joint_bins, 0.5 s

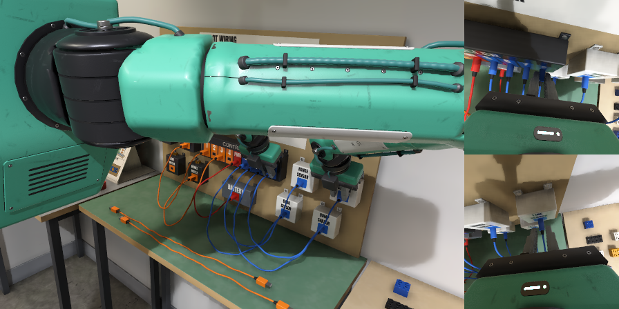R joints 97 61 -120 111 -131 48 -110, 632 -346 1012, 56 1 -83, 0 -100 -2, 18. L joints 87 -2 -109 82 -128 72 -84, 646 -128 999, 57 1 -82, 0 -100 -1, 11. Torso joints 759. Base. Camera -146 -589 1385, 75 57 -35, 62 -79 5

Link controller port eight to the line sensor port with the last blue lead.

128 128 128 128 128 128 128 43 128 128 128 128 127 128 129 61 128 128 128 128
